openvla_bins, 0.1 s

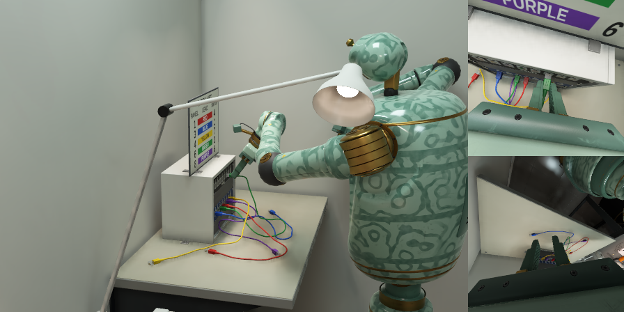R 355 -4 2078, -41 91 1, 46 22 -86, 26. L 5 57 1965, -56 76 34, 25 -24 94, 13. Base. Camera 1534, 0 -97 -24

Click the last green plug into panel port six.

128 128 128 128 128 128 60 128 128 128 128 128 128 0 128 128 128
